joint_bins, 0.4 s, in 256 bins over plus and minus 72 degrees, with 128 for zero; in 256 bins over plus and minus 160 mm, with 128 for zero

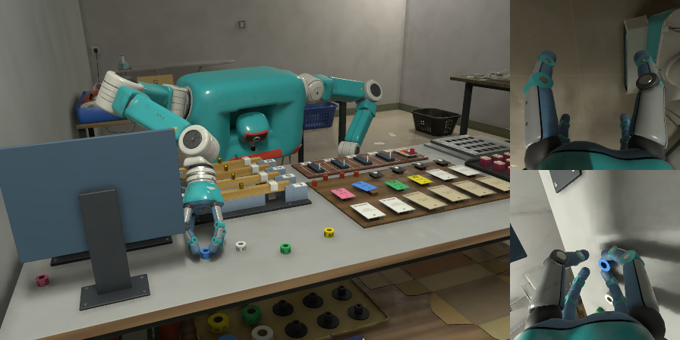R joints 102 65 -107 77 72 -50 -65, 687 -431 845, 59 -26 -77, -20 87 -45, 29, tips 0 -21 123, 21 0 123, 0 22 124, -20 0 123. L joints -6 84 -51 134 -147 55 8, 147 399 545, 0 0 -100, 55 -83 0, 126, tips 0 73 123, 73 0 123, 0 -73 123, -73 0 123. Torso joints 284. Base. Camera 1358 -677 1241, -83 45 -33, 49 87 -4

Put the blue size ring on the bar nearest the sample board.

131 130 129 132 128 124 130 56 128 128 128 128 128 128 128 127 128 128 128 128 128 128 128 128 128 128 128 255 128 128 128 128 128 128 128 128 128 128 128 128 128 128 128 128
